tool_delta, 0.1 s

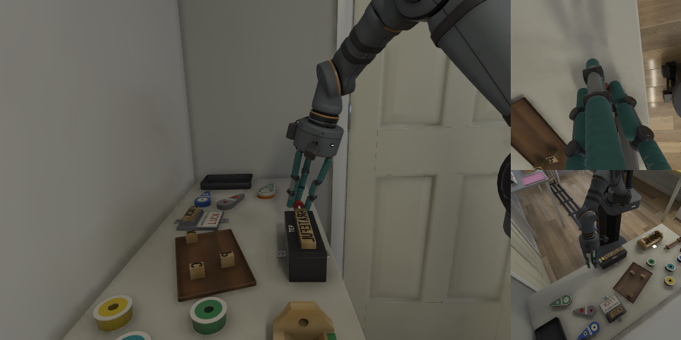R 98 256 675, -23 96 16, 89 14 44, 32. Base. Camera 320, -1 25 97, 100 4 0

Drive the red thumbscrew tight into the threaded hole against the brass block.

R499499500500500500494 B500500500
